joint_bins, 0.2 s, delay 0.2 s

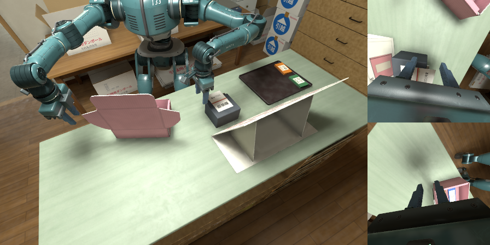R joints 95 8 -77 21 80 -105 -80, 630 -206 191, -11 0 -99, -99 -5 11, 30. L joints 83 56 -80 105 87 -95 -16, 452 263 120, 0 -1 -100, -90 -43 1, 58. Torso joints 350. Base. Camera 1029 248 695, -60 -8 -80, -5 100 -6

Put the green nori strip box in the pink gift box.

128 128 128 127 128 128 127 69 123 155 132 132 129 131 141 136 128 128 128 128
